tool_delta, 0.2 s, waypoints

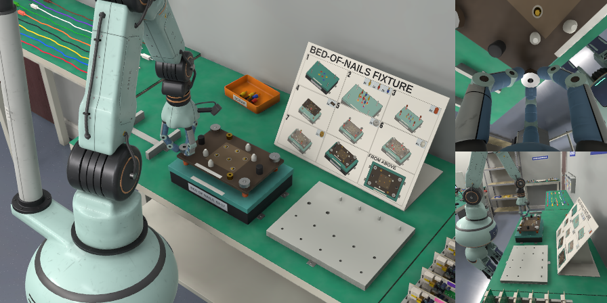R -172 1164 1423, 0 100 0, -49 0 -87, 22, tips 0 -20 146, 17 9 146, -17 9 146. Base. Camera 2081, -3 64 77, 100 5 0

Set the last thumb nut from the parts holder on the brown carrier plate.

R500500501500500500485t500505498i493496497m507496497 B500500500
